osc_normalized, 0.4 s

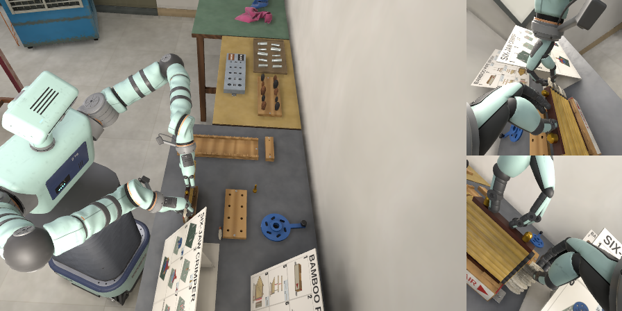R 546 39 138, 19 17 -97, 91 34 24, 6, tips 13 29 104, 18 48 105, 3 47 105. L 511 134 173, -4 4 -100, -64 77 6, 21, tips 12 -23 105, 17 -56 106, 4 -56 105. Base. Camera 837 -374 1063, -20 59 -78, 93 37 5

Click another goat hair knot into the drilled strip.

[-0.015, 0.037, -0.003, -0.001, 0.000, 0.014, 1.00, 0.009, 0.053, -0.031, -0.001, -0.035, -0.016, 0.004, -0.021, -0.008, 0.000, 0.000, 0.000, 0.000, 0.000, 0.000, 0.32, 0.000, 0.000, 0.000, 0.002, -0.002, -0.007, 0.000, 0.000, 0.000, 0.000, 0.000, 0.000]
